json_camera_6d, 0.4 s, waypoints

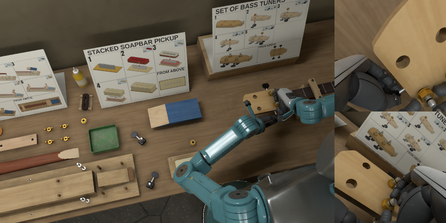R 449 -27 1209, -5 35 93, -10 -93 35, 14, tips 17 26 106, 17 68 108, 6 44 72. L 452 25 1213, 92 -32 22, 8 -41 -91, 0, tips 15 -39 124, 24 -54 126, 6 -55 125. Base. Camera 1273, 0 -36 -93
{"right": {"position": [0.449, -0.027, 1.209], "rotation": [-0.994, 0.079, -0.081, -0.102, -0.933, 0.346], "gripper": 0.014, "thumb": [0.017, 0.026, 0.106], "index": [0.017, 0.068, 0.108], "middle": [0.006, 0.044, 0.072]}, "left": {"position": [0.452, 0.025, 1.213], "rotation": [-0.379, -0.858, 0.348, 0.081, -0.405, -0.911], "gripper": 0.000, "thumb": [0.015, -0.039, 0.124], "index": [0.024, -0.054, 0.126], "middle": [0.006, -0.055, 0.125]}, "base": [0.000, 0.000, 0.000]}

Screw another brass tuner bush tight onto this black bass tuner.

{"right": {"position": [0.448, -0.027, 1.209], "rotation": [-0.590, 0.753, -0.293, -0.808, -0.552, 0.207], "gripper": 0.014, "thumb": [0.017, 0.027, 0.106], "index": [0.017, 0.068, 0.107], "middle": [0.006, 0.044, 0.074]}, "left": {"position": [0.453, 0.025, 1.213], "rotation": [-0.378, -0.858, 0.347, 0.082, -0.404, -0.911], "gripper": 0.000, "thumb": [0.017, -0.054, 0.118], "index": [0.022, -0.045, 0.122], "middle": [0.006, -0.049, 0.123]}, "base": [0.000, 0.000, 0.000]}
